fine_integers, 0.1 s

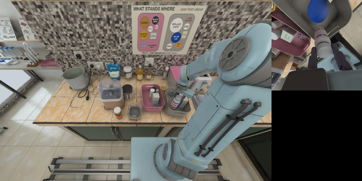R 395 -90 1072, 0 0 -100, -63 -77 0, 36. Base. Head 0 49. Camera 18 185 1557, 66 0 -75, 0 -100 0
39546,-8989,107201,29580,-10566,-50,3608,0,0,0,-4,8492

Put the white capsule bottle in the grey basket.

39530,-8989,103781,29570,-10581,-32,25,-1,0,0,-8,8491
